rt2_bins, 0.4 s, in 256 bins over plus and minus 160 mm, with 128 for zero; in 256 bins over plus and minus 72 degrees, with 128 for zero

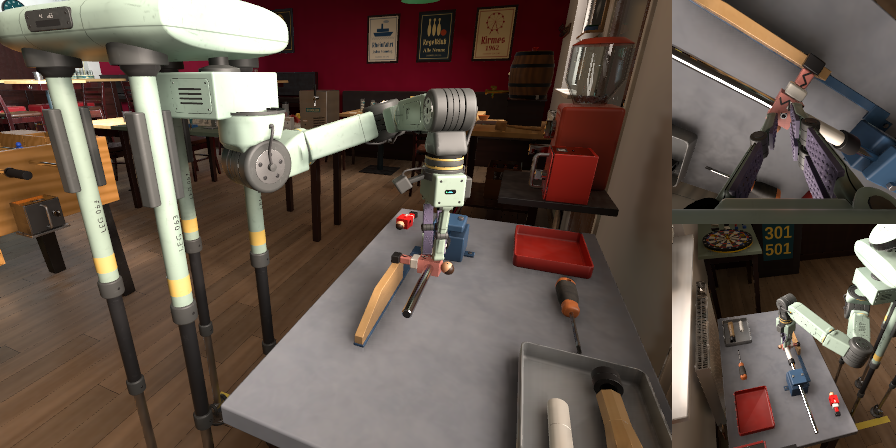R 603 17 878, 0 0 -100, -48 88 0, 16. Base. Camera 700 -639 1177, -39 85 -36, 91 41 -1

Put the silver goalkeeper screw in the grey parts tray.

0 129 125 128 129 129 70 222 128 128 128
